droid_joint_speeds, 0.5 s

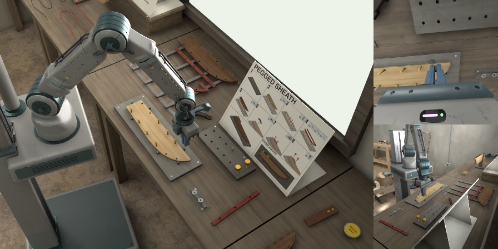R joints 27 38 5 113 -7 30 -29, 492 -179 873, 0 0 -100, 22 -98 0, 5. Torso joints 553. Base. Camera 128 -1191 2190, 23 62 -75, 94 -35 -1

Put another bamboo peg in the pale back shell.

[0.06, -0.09, -0.04, 0.42, -0.03, -0.34, -0.04, 1.00, 0.000, 0.000, 0.000, 0.000]
